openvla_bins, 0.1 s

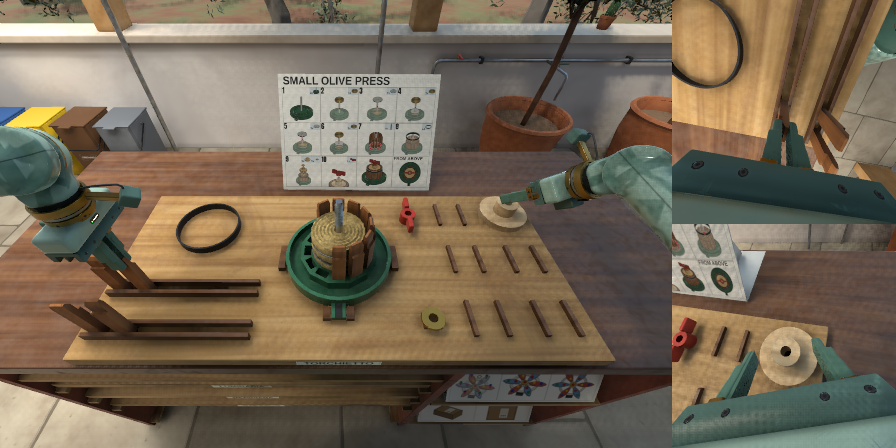R 421 -69 649, -25 7 97, 92 -29 26, 75. L -380 63 498, 0 67 74, 0 74 -67, 8. Base. Head 0 48. Camera 550, 0 -67 -74

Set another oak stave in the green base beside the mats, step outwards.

128 128 128 128 128 128 174 130 123 124 128 128 128 0 128 128 128 128 128
